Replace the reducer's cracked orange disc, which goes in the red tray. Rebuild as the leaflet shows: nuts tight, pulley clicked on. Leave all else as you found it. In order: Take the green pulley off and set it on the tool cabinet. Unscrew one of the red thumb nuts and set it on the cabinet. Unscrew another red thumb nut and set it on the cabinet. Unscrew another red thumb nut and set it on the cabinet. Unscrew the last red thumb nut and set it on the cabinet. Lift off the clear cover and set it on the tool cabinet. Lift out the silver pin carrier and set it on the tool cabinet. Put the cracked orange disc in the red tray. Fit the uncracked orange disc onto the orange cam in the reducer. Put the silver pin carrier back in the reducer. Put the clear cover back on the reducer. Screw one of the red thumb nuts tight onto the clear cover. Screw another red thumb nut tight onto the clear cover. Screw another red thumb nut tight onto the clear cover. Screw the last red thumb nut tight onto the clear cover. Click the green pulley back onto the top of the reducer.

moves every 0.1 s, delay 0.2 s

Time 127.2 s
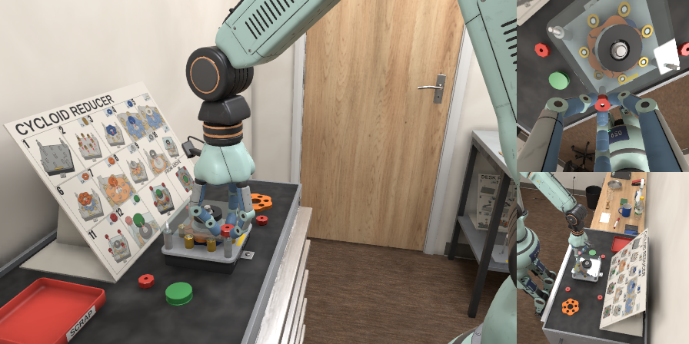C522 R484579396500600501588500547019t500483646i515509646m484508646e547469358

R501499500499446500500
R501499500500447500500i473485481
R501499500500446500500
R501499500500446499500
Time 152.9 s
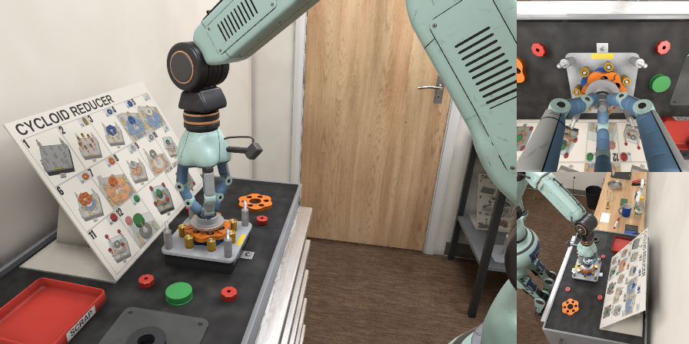C522 R474579412500600500430500428014t500485647i512508646m487508646e537476368

R501483502t500518491i480487487m522485486
R502480507t500520489i478486485m524484484
R505485520t500521489i477485484m524484483
R508492534t500522488i476485483m525483482
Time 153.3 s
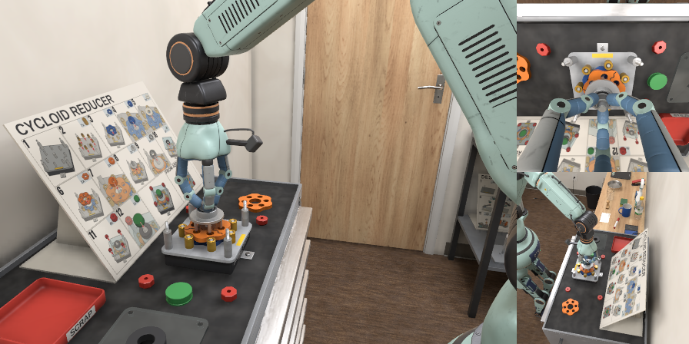C522 R474573413499600500430500428014t500485647i512507646m487508647e539475367

R511500544t500522487i475485482m526483480
R512507547
R511517541
R508527534
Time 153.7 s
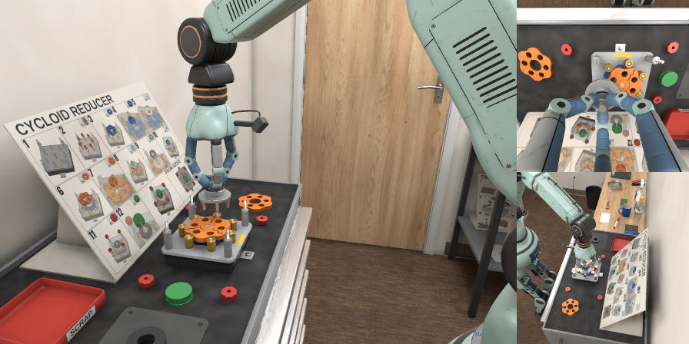C522 R478571428500600500430499428013t500485647i512507646m487507647e538478375

R505533521
R503534512
R501527504
R500516501
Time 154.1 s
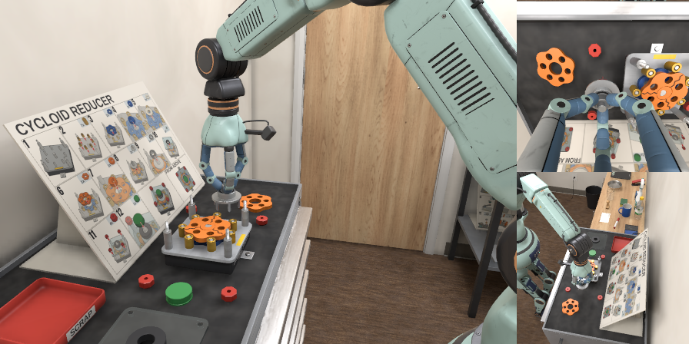C522 R481583441500600499430499428013t500485646i512507646m487507647e535485384

R500507499
hold
Rt499522488i476484483m525482481
hold
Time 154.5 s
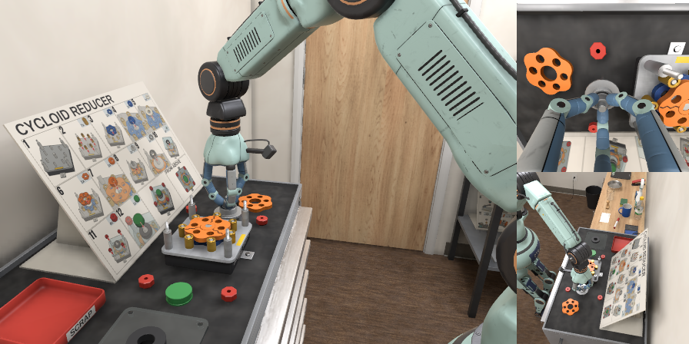C522 R481589442500600500430500428013t500485646i512507646m487507646e534486385

R500500500t499517491i481488488m520486487
Rt500506497i493496496m507495496
Rt500499500i501501500m499501500
Rt500497500i503502500m498502500
Rt500495500i504502500m496502500
Rt500483499i516509499m485508499
Rt500473499i524514499m472516498
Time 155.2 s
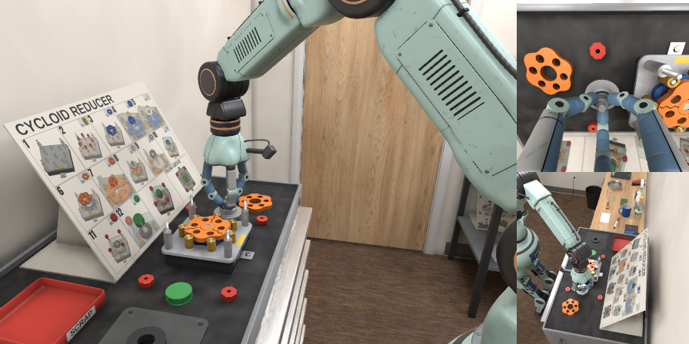C522 R481589442500600500430500428022t500480647i515509647m484509647e534486385

Rt500472500i527515500m469518498
Rt500482500i518510500m481511500
Rm493504500
Rm500500501
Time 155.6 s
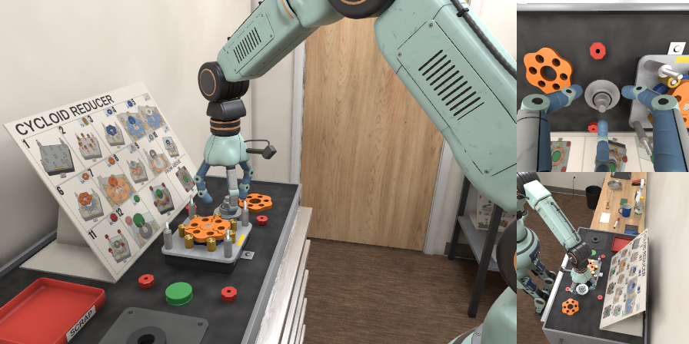C522 R481589442500600500430500428081t500452647i540523647m456525646e534486385

hold
hold
R500499500
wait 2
R500497500
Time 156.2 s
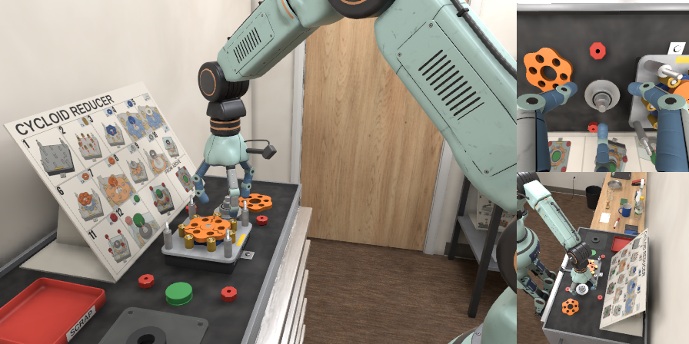C522 R481589442500600500430500428085t500450646i543525646m456525646e534486385

R500488500
R500477499500501500500
R498471495500502500500
R495470488500503500500
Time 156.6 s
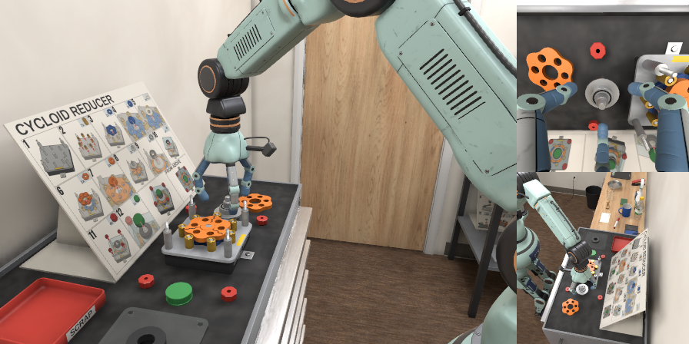C522 R481585441499600500430500428085t500450646i543525646m456525646e535484383

R489476474500507500500
R484486462500510500500
R483494459500510500500
R485500463500509500500
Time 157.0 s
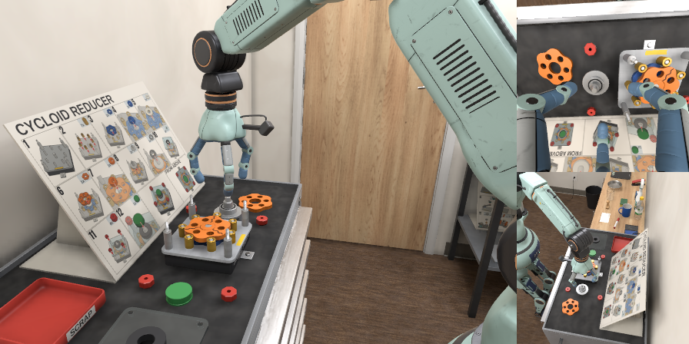C522 R477574431499600501423500436085t500450646i543525646m456525646e537479376

R488510469499508500500
R491518476499507500500
R493521484500505500500
R495519490500502500500
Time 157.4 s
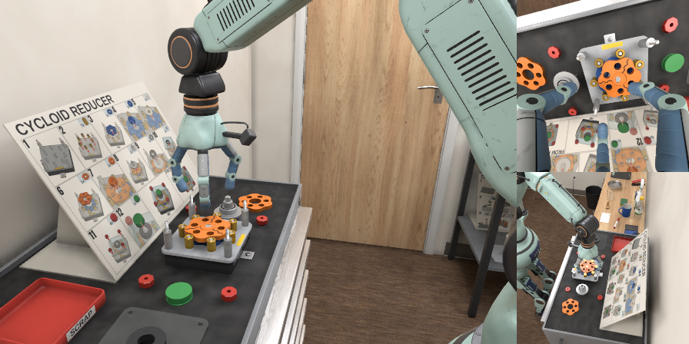C522 R471577417499600501416500446085t500450646i543525646m456525646e535478370

R498511494499501500500
hold
R500500500
hold
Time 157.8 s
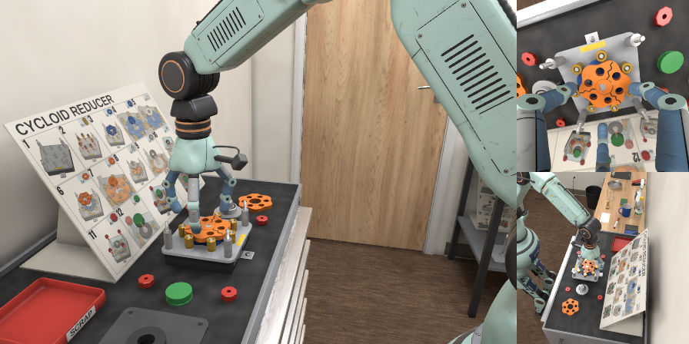C522 R470582414500600500415500448085t500450646i543525646m456525646e533479370

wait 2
Rt500496500i509505500m509495500
hold
Ri508505500m508495500
Ri506503500m508496500
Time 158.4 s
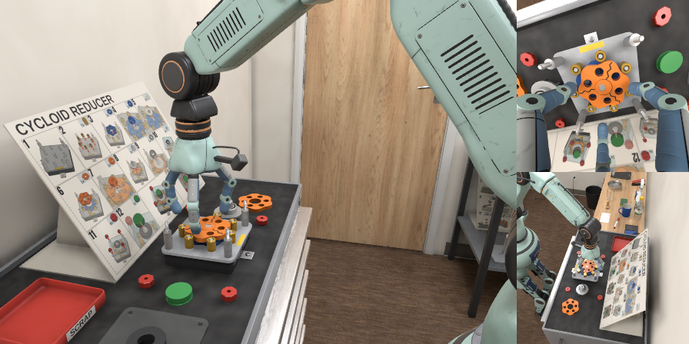C522 R470582414500600500415500448087t500447647i549528646m461522647e533479370

Ri504502500
hold
hold
hold
